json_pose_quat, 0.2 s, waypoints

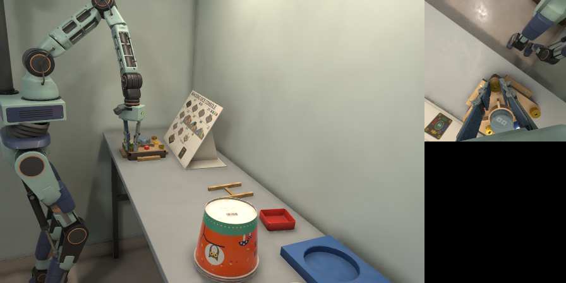R 332 -225 63, -1 -1 -100, -62 78 0, 25. Base. Camera -204 -1501 543, 58 76 -31, 81 -59 7
{"arm": {"position": [0.332, -0.225, 0.063], "rotation": [0.006, 0.331, -0.944, 0.004], "gripper": 0.025}, "base": [0.000, 0.000, 0.000]}

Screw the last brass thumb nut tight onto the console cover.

{"arm": {"position": [0.333, -0.225, 0.063], "rotation": [0.006, 0.195, -0.981, 0.004], "gripper": 0.015}}
